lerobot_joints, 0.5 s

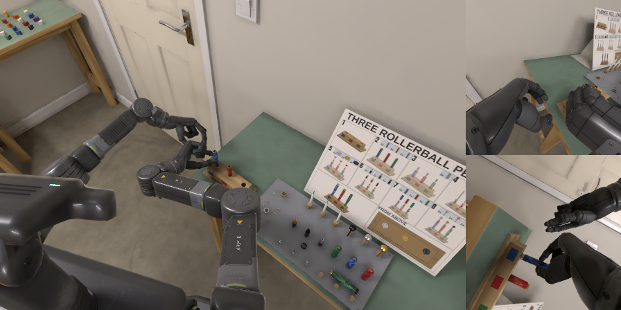R joints 73 -9 -97 70 -4 -107 23, 562 13 79, 40 -88 -24, 91 42 -2, 4, tips 15 32 124, 16 57 125, 7 45 67, -10 42 59, -22 40 54. L joints 67 25 -54 52 104 -64 -11, 614 90 58, -37 -56 -74, -84 55 1, 30, tips 15 -25 124, 23 -69 125, 6 -69 125, -10 -40 66, -21 -39 60. Torso joints 243. Base. Camera 17 -259 868, 57 21 -79, 29 -96 -5
{"right_j1.pos": 72.5, "right_j2.pos": -8.8, "right_j3.pos": -97.0, "right_j4.pos": 70.3, "right_j5.pos": -4.0, "right_j6.pos": -107.0, "right_j7.pos": 22.5, "right_grip.pos": 4, "right_thumb_x.pos": 15.1, "right_thumb_y.pos": 32.3, "right_thumb_z.pos": 124.1, "right_index_x.pos": 15.9, "right_index_y.pos": 57.5, "right_index_z.pos": 125.5, "right_middle_x.pos": 6.7, "right_middle_y.pos": 44.5, "right_middle_z.pos": 66.8, "right_ring_x.pos": -9.9, "right_ring_y.pos": 42.2, "right_ring_z.pos": 59.2, "right_little_x.pos": -21.6, "right_little_y.pos": 40.1, "right_little_z.pos": 54.0, "left_j1.pos": 67.3, "left_j2.pos": 24.5, "left_j3.pos": -53.9, "left_j4.pos": 51.7, "left_j5.pos": 103.6, "left_j6.pos": -64.4, "left_j7.pos": -10.6, "left_grip.pos": 31, "left_thumb_x.pos": 15.0, "left_thumb_y.pos": -24.5, "left_thumb_z.pos": 123.9, "left_index_x.pos": 23.3, "left_index_y.pos": -69.3, "left_index_z.pos": 125.1, "left_middle_x.pos": 5.8, "left_middle_y.pos": -69.4, "left_middle_z.pos": 124.8, "left_ring_x.pos": -9.9, "left_ring_y.pos": -40.2, "left_ring_z.pos": 66.4, "left_little_x.pos": -21.0, "left_little_y.pos": -39.3, "left_little_z.pos": 59.9, "t1.pos": 243.3, "forward.pos": 0.0, "left.pos": 0.0, "turn_left.pos": 0.0}

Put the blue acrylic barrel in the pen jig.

{"right_j1.pos": 70.5, "right_j2.pos": -8.7, "right_j3.pos": -95.4, "right_j4.pos": 69.5, "right_j5.pos": -6.8, "right_j6.pos": -106.4, "right_j7.pos": 21.4, "right_grip.pos": 0, "right_thumb_x.pos": 16.5, "right_thumb_y.pos": 39.6, "right_thumb_z.pos": 122.9, "right_index_x.pos": 16.8, "right_index_y.pos": 50.7, "right_index_z.pos": 123.5, "right_middle_x.pos": 6.7, "right_middle_y.pos": 44.5, "right_middle_z.pos": 65.8, "right_ring_x.pos": -10.0, "right_ring_y.pos": 42.2, "right_ring_z.pos": 59.2, "right_little_x.pos": -21.6, "right_little_y.pos": 41.1, "right_little_z.pos": 53.0, "left_j1.pos": 67.3, "left_j2.pos": 24.5, "left_j3.pos": -53.9, "left_j4.pos": 51.5, "left_j5.pos": 103.6, "left_j6.pos": -64.5, "left_j7.pos": -10.7, "left_grip.pos": 31, "left_thumb_x.pos": 15.2, "left_thumb_y.pos": -24.3, "left_thumb_z.pos": 123.9, "left_index_x.pos": 23.5, "left_index_y.pos": -69.3, "left_index_z.pos": 125.0, "left_middle_x.pos": 5.8, "left_middle_y.pos": -69.5, "left_middle_z.pos": 124.9, "left_ring_x.pos": -9.9, "left_ring_y.pos": -40.2, "left_ring_z.pos": 66.5, "left_little_x.pos": -21.6, "left_little_y.pos": -39.3, "left_little_z.pos": 60.1, "t1.pos": 243.4, "forward.pos": -0.1, "left.pos": -0.1, "turn_left.pos": 0.0}
